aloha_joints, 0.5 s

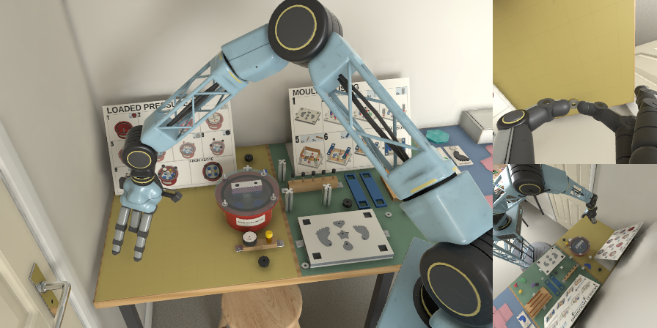R joints 25 55 40 92 -49 40 -72, 837 27 112, 17 4 -98, -30 95 -1, 11, tips 0 -20 158, 30 110 168, 0 14 160, -30 110 168. Torso joints 560. Camera 137 536 974, 43 -64 -64, -85 -53 -4
[0.444, 0.959, 0.700, 1.609, -0.851, 0.695, -1.256, 0.07, 0.000, -0.020, 0.158, 0.030, 0.110, 0.168, 0.000, 0.014, 0.160, -0.030, 0.110, 0.168, 0.560]

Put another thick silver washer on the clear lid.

[0.543, 0.736, 0.560, 1.883, -0.771, 0.554, -0.894, 0.00, 0.000, -0.016, 0.157, 0.030, 0.103, 0.173, 0.000, 0.009, 0.158, -0.030, 0.105, 0.172, 0.560]
